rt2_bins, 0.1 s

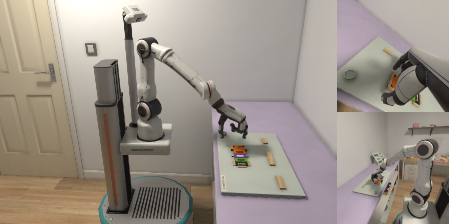R 526 -187 78, 2 1 -100, 100 -3 2, 60, tips 21 11 177, 21 124 178, 9 62 105, -14 57 94, -30 56 85. Base. Camera 324 -1571 770, -9 92 -37, 100 8 -3

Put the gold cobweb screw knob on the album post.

0 124 140 128 127 129 128 168 128 130 128 128 125 128 128 128 128 128 128 128 128 128 128 128 128 128
